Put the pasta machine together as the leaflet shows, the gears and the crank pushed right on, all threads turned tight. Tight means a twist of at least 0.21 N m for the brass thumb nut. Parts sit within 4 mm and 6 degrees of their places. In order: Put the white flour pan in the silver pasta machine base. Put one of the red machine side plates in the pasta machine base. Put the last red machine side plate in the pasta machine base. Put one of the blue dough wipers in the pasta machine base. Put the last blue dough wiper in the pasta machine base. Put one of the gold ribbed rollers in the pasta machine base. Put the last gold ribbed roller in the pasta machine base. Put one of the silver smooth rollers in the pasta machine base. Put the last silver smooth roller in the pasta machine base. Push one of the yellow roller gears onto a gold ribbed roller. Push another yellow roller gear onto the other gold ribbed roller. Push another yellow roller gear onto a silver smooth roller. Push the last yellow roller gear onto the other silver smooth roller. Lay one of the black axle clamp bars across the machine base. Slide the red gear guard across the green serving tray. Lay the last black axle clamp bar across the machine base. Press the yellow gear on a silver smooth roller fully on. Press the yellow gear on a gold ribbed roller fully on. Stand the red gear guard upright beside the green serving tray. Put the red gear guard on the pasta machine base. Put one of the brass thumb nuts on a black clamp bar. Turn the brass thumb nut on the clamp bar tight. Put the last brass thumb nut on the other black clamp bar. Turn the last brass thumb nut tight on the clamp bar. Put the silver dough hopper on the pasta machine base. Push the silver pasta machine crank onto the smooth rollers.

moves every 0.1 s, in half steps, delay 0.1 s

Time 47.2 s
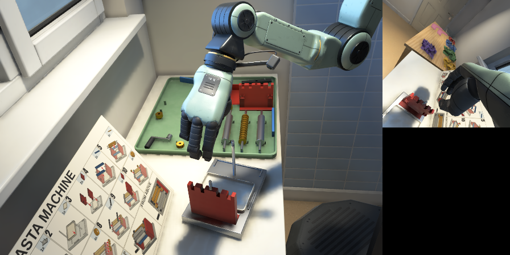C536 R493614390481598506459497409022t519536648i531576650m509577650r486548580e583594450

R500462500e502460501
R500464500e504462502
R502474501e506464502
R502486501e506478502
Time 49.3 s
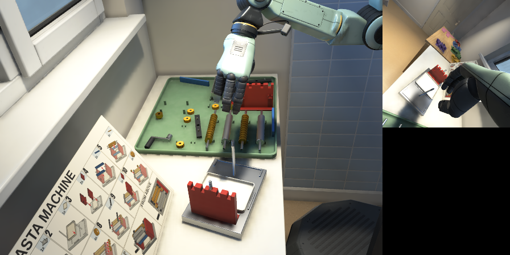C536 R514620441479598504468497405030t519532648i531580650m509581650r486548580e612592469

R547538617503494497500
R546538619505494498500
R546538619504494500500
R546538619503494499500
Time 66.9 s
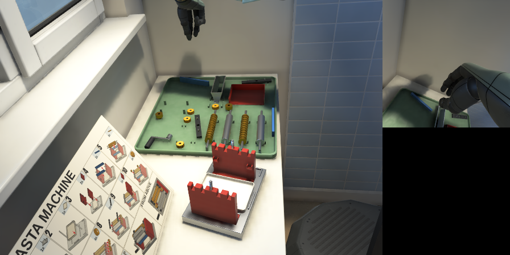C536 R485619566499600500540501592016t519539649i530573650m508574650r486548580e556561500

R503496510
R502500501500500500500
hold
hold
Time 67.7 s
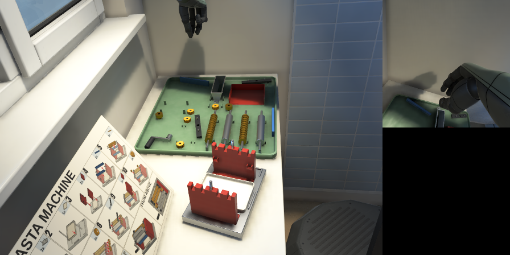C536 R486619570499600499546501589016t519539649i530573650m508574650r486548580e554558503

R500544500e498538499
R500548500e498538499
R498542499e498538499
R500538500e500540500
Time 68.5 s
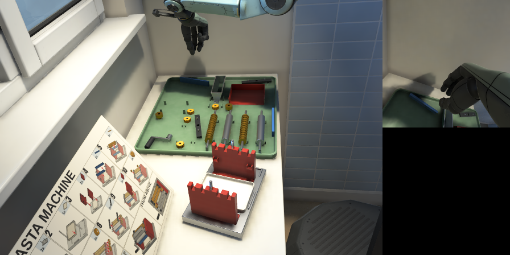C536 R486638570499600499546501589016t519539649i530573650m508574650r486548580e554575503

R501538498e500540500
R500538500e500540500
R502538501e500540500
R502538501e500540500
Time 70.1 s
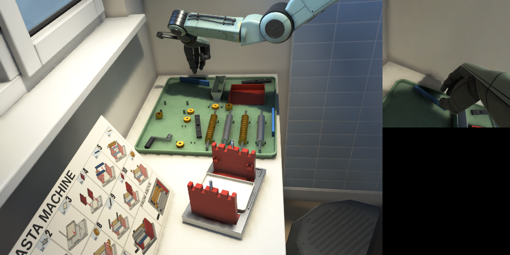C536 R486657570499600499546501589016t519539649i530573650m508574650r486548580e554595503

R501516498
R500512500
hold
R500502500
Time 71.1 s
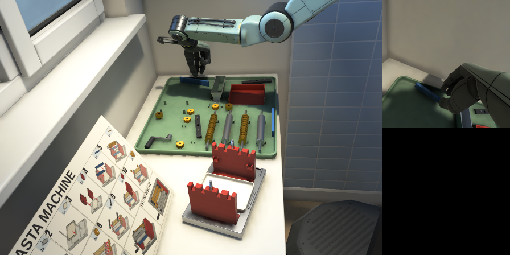C536 R486663569499600499546501589016t519539649i530573650m508574650r486548580e554595503

R496544498t500502500i500497500m500499500
R499536497t500505500i500494500m500495500
R500518500t500505500i500494500
Rt500505500i500494500m500495500
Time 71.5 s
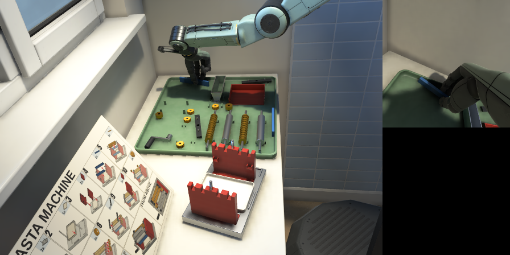C536 R486671569500600499547501588010t519542649i531570650m508571650r486548580e551591504

Rt500505500i500493500m500495500
Rt500500499i500499499m500495500
Rt501507498i499495498m500498499
Rt502521492i498490495m499493495r500501497
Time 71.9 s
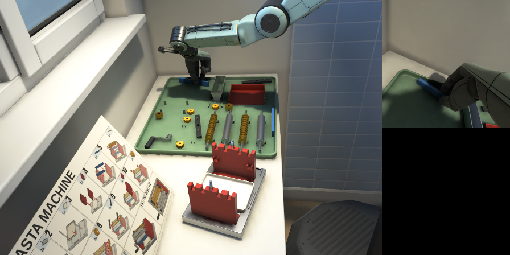C536 R486671569500600499547501588005t519542649i531566650m508566650r486548580e551591504

Rt504533487i497484494m499488493r500500496
R500496500t505536484i496482493m499485492
R500486500r500500497
R500470500i495482492r500500497
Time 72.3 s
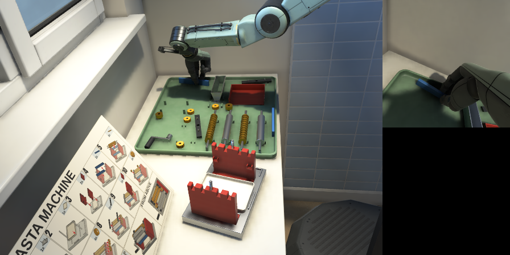C536 R486670569500600499547501588002t519545648i532565650m509567649r486548576e551591504

R500456500r500500497
R500460500t505534484r500501497
R501472498r500501497
R500486500
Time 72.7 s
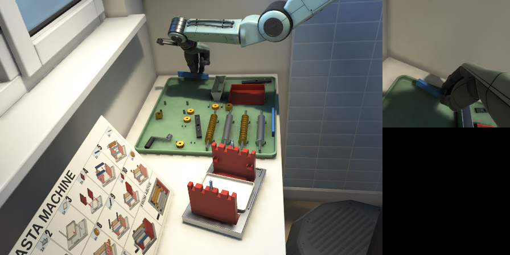C536 R486662569500600500547501588002t519545648i531565650m509567649r486549572e553594503

Rr500501497
R500500500
hold
R501498498r500501498
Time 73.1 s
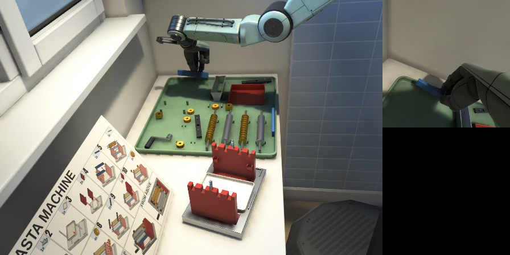C536 R486661569500600499547501588002t519545648i531565650m509567649r486550569e553594503

R500494485500496500500
R500490468500490500500
R501486444502484501500
R504484426502478501500
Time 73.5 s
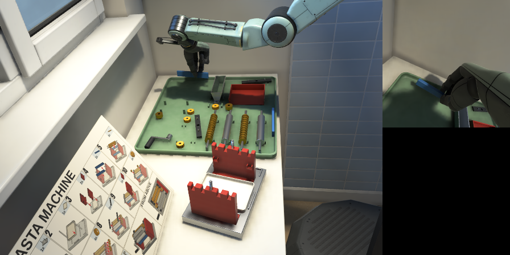C536 R486659564500600500542500591002t519545648i531565650m509567649r486551567e555597500

R503482413500474500500
R502480399500470500500
R503480387502468501500
R505480377502464501500
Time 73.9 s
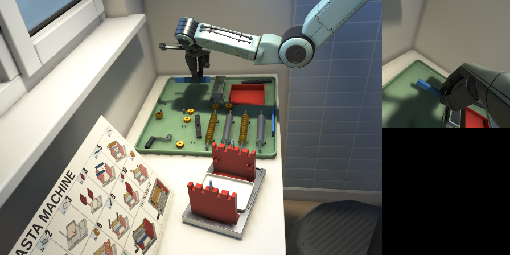C536 R487655543499600501522499598002t519545648i531565650m509567649r486551567e565610489

R504478370500462500500
R505478368500460500500
R505480368500460500500
R505480368500462500500
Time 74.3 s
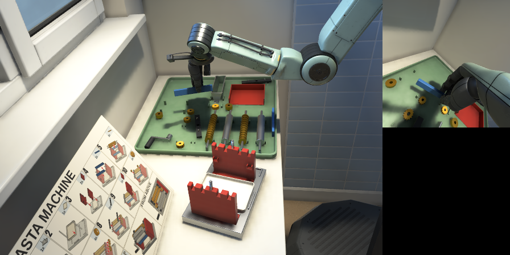C536 R488650511498600502489497599002t519545648i531565650m509567649r486551567e579620473

R503478367500462500500
R503478367500460500500m497484492
R503478367500460500500
R505478368500460500500
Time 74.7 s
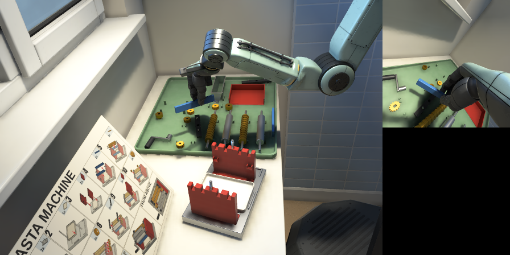C536 R489645485497600503464496593002t519545648i531565650m507567649r486551567e584622466

R503478367500460500500
R503478367500460500500
R503478367500460500500
R503478367498460499500
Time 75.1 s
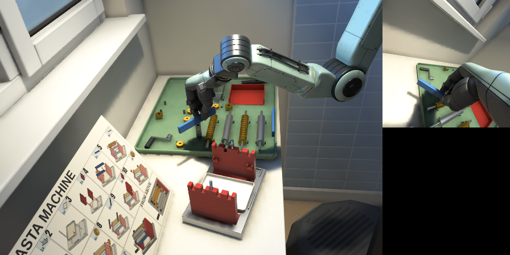C536 R490640456496600504438494578002t518545648i530565650m505566649r486551567e588623459

R502480369498462499500
R502486373499462502500
R503494382499466502500
R502506410498474499500
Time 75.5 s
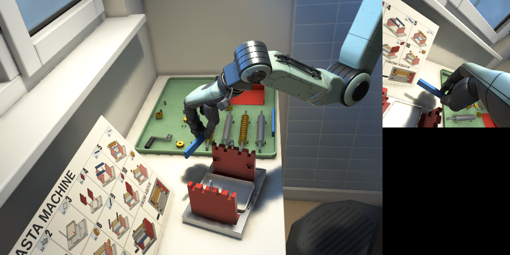C536 R491637428494600503418494557001t518545648i530565650m505566649r486551567e588622451

R500514442498482499500
R499516471498490499500
R499512491
hold
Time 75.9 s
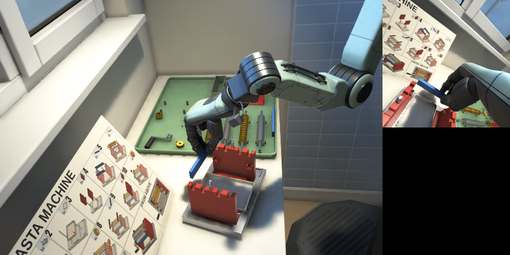C536 R491639417495600502412494547001t518545648i530565650m505566649r486551567e588621447

R500504500499500502500
R500502500
hold
hold
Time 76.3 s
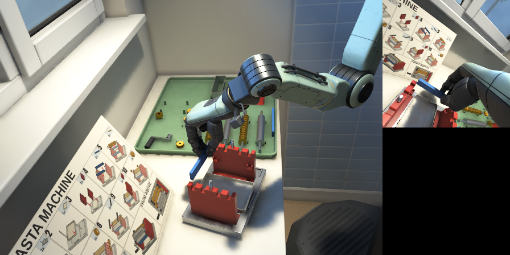C536 R491640417494600502412494547001t518545648i530565650m505566649r486551567e589622448

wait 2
R500504500
R502512501
R502522501500498500500
R502530501497496501500
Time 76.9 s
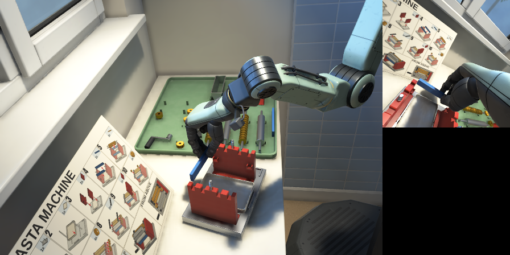C536 R491642417494600502412494547001t518545648i530565650m505566649r486551567e589622448

R504534502
R504534502499498502500
R502524501499498502500t505533485i496481491
R502514501
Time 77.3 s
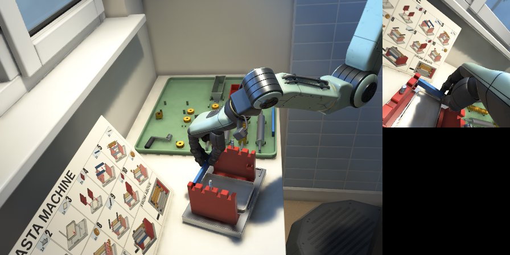C536 R492649417493600501411493545001t518545648i530565650m505566649r486551567e593623450

hold
R500502500
R500500500500498500500
hold
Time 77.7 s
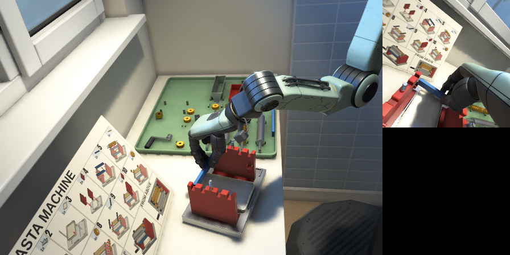C536 R492651417493600500411493545002t518545648i530566650m505566649r486551567e594624451

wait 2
R500502500
R501504498500498500500
R501506498
R500508500
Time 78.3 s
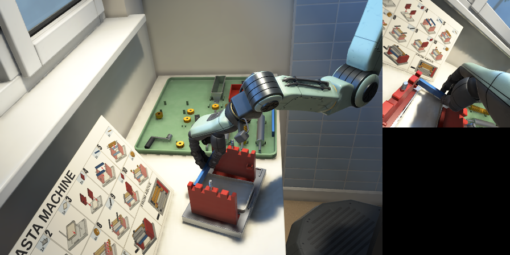C536 R492651417493600500410493543002t518545648i530566650m505566649r486551567e594624451

R500510500
R500512500
R500510500
hold
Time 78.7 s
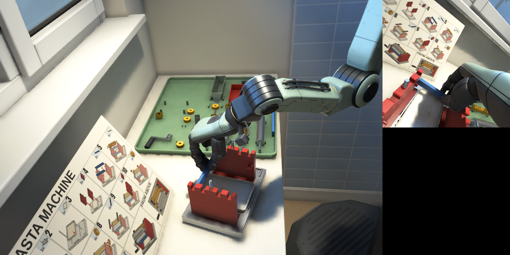C536 R492653417493600500410493543002t518545648i530566650m505566649r486551567e595624451

hold
hold
Rt502519493i498489495m502491495
Rt500502500i500499500m500499500
Rt500499500i500501500m499500500
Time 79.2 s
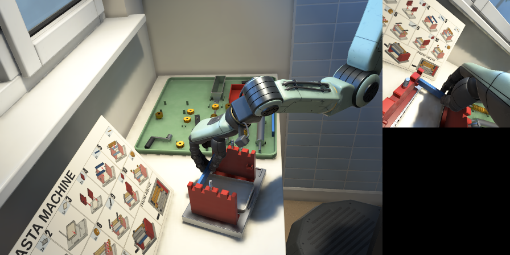C536 R492654417493600500410493543002t518545648i529566650m506567649r486551567e595624452

Rm499501500
Rt500500499i500501499
Ri500501500m500501500
R502494501t500496500i500504500m499504500
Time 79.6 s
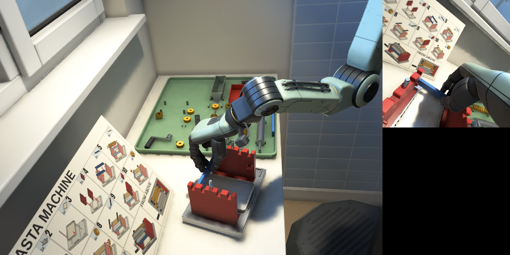C536 R492654417493600500410493543006t518543648i530568650m505568650r486551567e595624452

R502484501t501496500i500506500m501506500r500498505
R500464500i501504500m502505500r500497508
R498444499t501499500i501502500m503502500r500498510
R498428499m502499500
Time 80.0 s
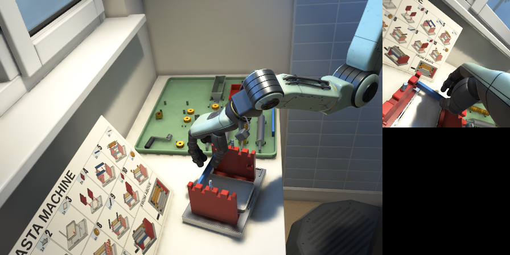C536 R492648417493600500410493543015t519539648i530573650m506574650r486549573e594624451

R500420500r500500504
R500434500t501501500r500500502
R500458500r500500502
R500480500
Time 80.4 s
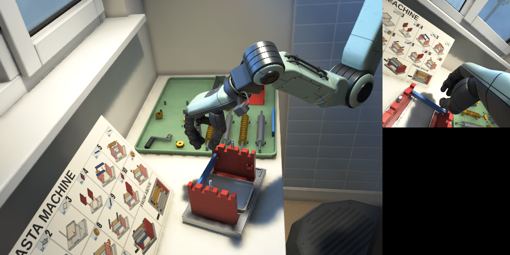C536 R492633417493600500410493543014t519539648i531573650m508573650r486548579e589622448

hold
hold
hold
B497500500
B487500500
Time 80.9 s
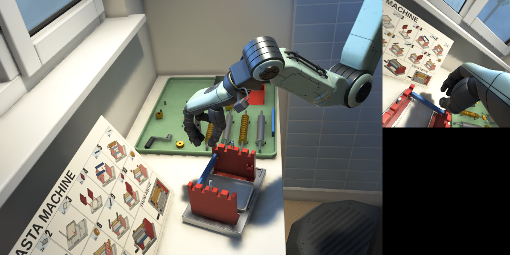C536 R492632417493600500410493543014t519540648i531573650m508573650r486549580e588621447

B474500500
B462500501
B453500501
B449500501
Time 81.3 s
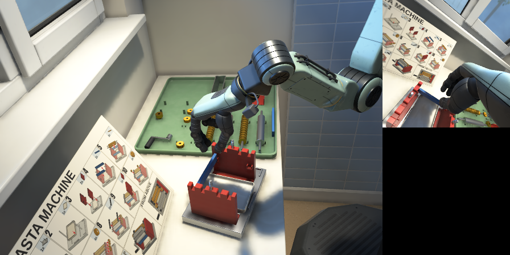C536 R499632406493600500410494543014t519540648i531573650m508573650r486549580e596621434

B450500501
B455500500
B463500500
B474500500
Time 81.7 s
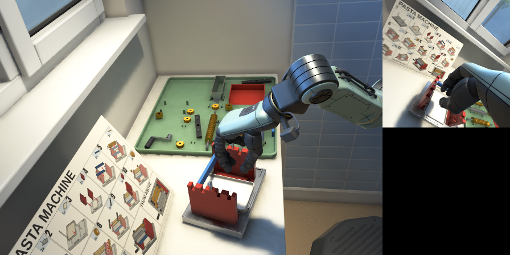C536 R510632390493600500410493543014t519540648i531573650m508573650r486549580e606621420

R498500504 B487500500
hold
hold
hold
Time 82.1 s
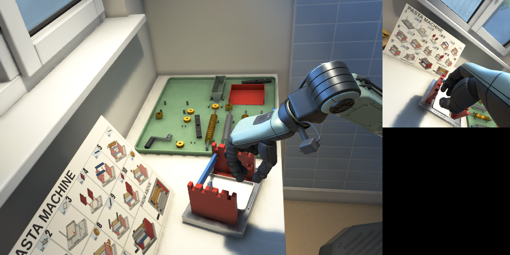C536 R514631384493600501410493543014t519540648i531573650m508573650r486549580e610621414

hold
hold
hold
hold
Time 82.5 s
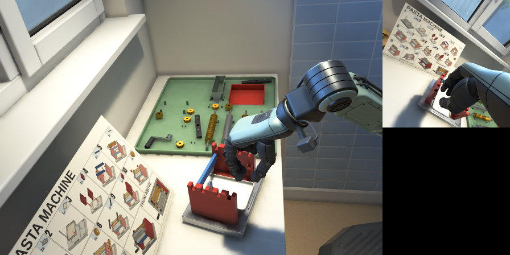C536 R514632384493600500410493543014t519540648i531573650m508573650r486549580e610621415

hold
Rt500497501i500504501m500499499
Rt499484503i498519503m499488489
Rt500466503i497536503m499478467
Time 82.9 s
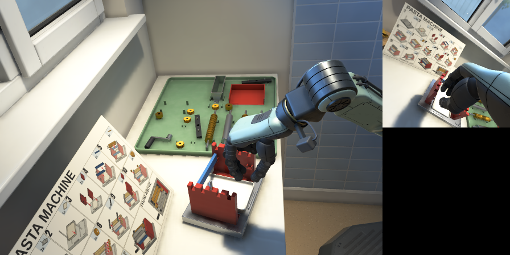C536 R514632384493600500410493543015t519539649i531574650m508572650r486549580e610621414

Rt500457499i493541498m500484453
Rt501464496i494533495m501493456
Rt501478496i493518495m501500476
Rt500490498i495508498m501499491
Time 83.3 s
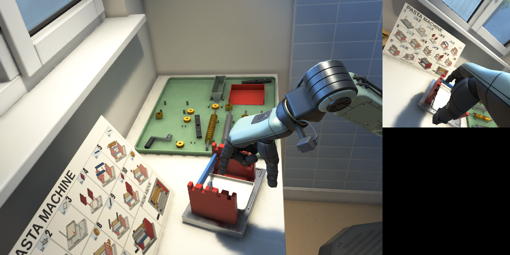C536 R514632384493600500410493543068t519497650i525618651m507552601r486549580e610621414

Rt500496499m500500495
Rt500504501i499500500
R503500510t500508501i499497501m500501498
R508502523500498500500t500511501i500493502
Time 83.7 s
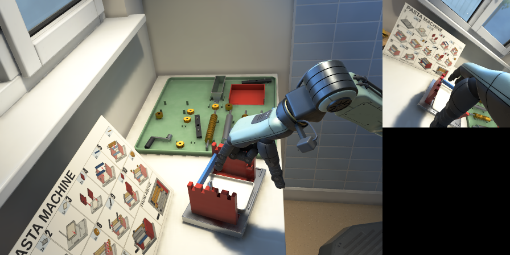C536 R514632384493600500410493543082t520488648i520625648m508552590r486549580e610621414

R517504548501496498500t500510500i500490501
R526506573501494498500t500508500i500489500
R532506595499494497500t500505500i500490500
R536508608499492497500i500490500
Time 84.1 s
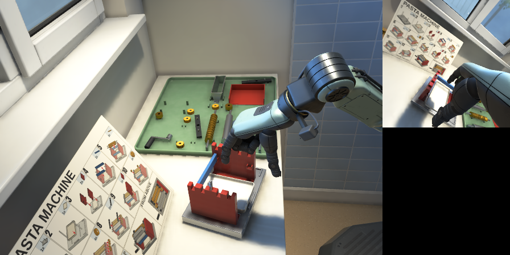C536 R517632394494600500409494541064t520500650i520614650m508552590r486549580e614624420

R538510613501492498500t500502498i500490500
R538514613501492498500t500506500i500489500
R538518613502492496500t500509500i500489500
R537524610502492496500t500511500i500489500
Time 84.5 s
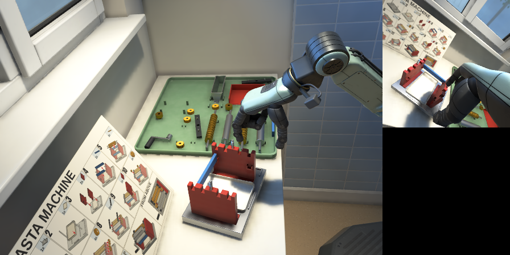C536 R526635419495600499406496535052t520505649i520601650m508552590r486549580e626628432

R535528605501494498500t500511500i500489500
R534530602501494498500t500511500i500489500
R534532601502494496500t500510500i501489500
R533530598503494497500t500510500i501489500
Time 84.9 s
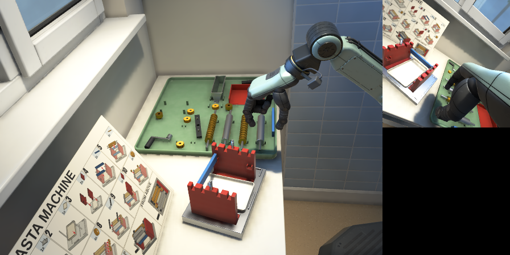C536 R534641443497600499404498529033t520518649i520587650m508552590r486549580e638630437

R531530597503494499500t500510500i501489500
R533530598501494498500t500510500i500495500
R533530598501494498500t500511500i500495500
R531532597501494498500t500501500i500498500
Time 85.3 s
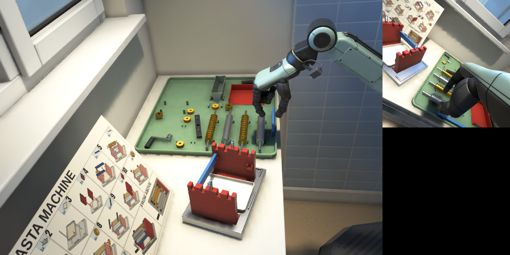C536 R541647465499600499403499524014t520530649i521575650m508552590r486549580e644630437

R530534590503494497500t501508498i502488497m500500498r500500498
R525536571503494497500t500501500i500499500m499500500r501500500
R517532548t500504500m499500500r500500501
R507524525t499502501m500500501r500500501
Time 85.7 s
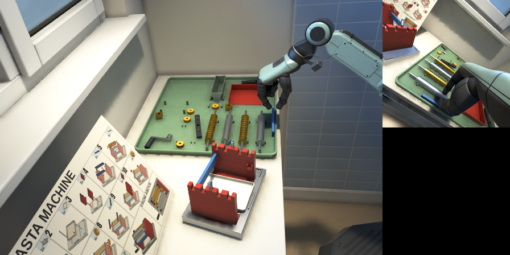C536 R548656486501600499402501519004t520538648i522568649m508552589r487549579e643630439

R501516507t500507498i501494498m501500499r500500499
Rt500501500i500502500m501500500r500500499
Rt500500501i500502500r500499500
R500500500i499505501r500500501
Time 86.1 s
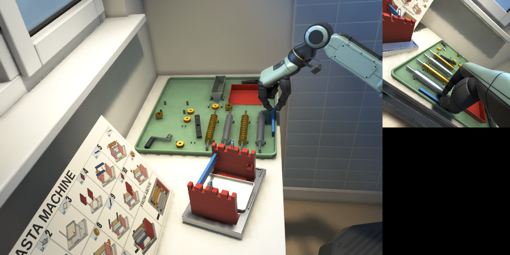C536 R549659487501600500402501519000t520542648i522568649m508553589r487549579e643630438

hold
hold
Rt500500499
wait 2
R501512498
R501528498
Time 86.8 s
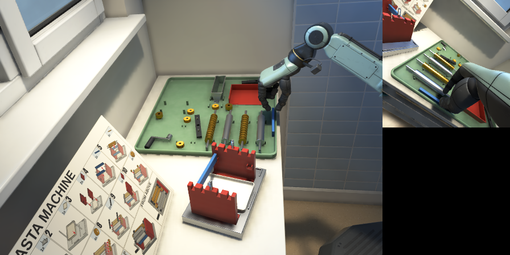C536 R549659487501600500402501519003t520540648i521572650m508553590r487548580e644630438

R503542499499498502500
R503548499t500501500
R501538498t500504500i500497500
R501520498
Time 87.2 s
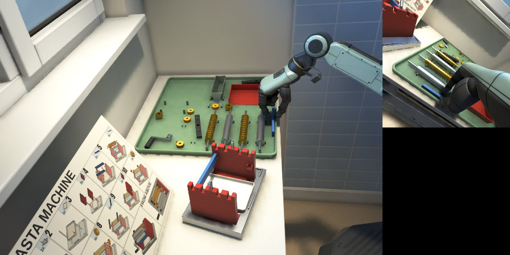C536 R549667487500600500402501518003t520540648i521572650m508553590r487548580e646630436

R500508500t500504500i501496500
Rt500504500i500496500
Rt500504500i500496500
Rt500502500i500501500
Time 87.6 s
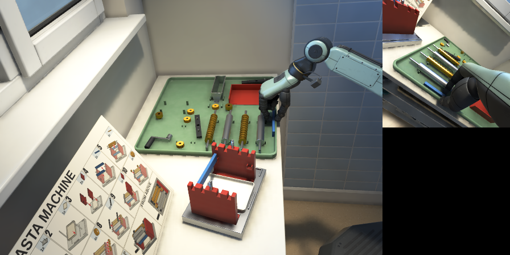C536 R549670487500600500402500518000t520543649i522569650m508553590r487548580e647630436

Rt500504499i500497499m500500499r500500499
Rt500507497i501493497m500500496r500500496
hold
Rt500508498i501493498m500500496r500500496
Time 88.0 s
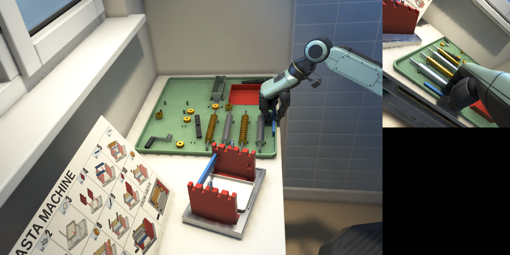C536 R549670487500600500402500518000t520544649i522567650m508553587r487549578e647630436

R498498499t501508498m500500496r500500497
R500488500m500500496r500500497
R500472500m500500496r500500497
R500456500m500500496r500501497
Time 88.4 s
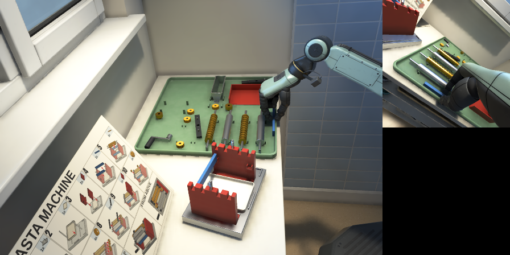C536 R549667487500600500402500518000t520545649i522567650m508553582r487549573e646630436

R500458500
R500470500m500500497r500501497
R500486500m500501497r500501497
hold
